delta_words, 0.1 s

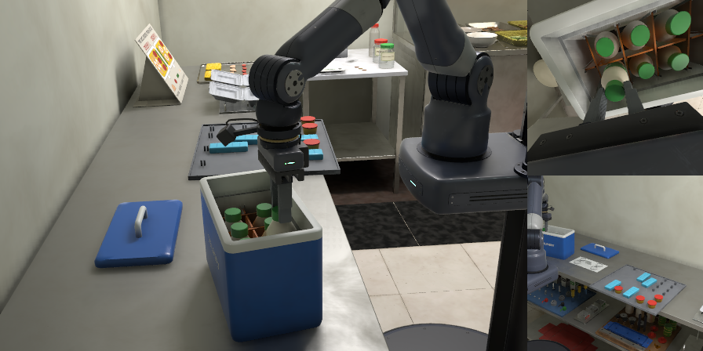R 12 435 869, 0 100 0, -25 0 97, 31. Base. Camera 629, -2 39 92, 100 4 0

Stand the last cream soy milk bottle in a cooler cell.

R right 1 down 31 close 4 B500500500
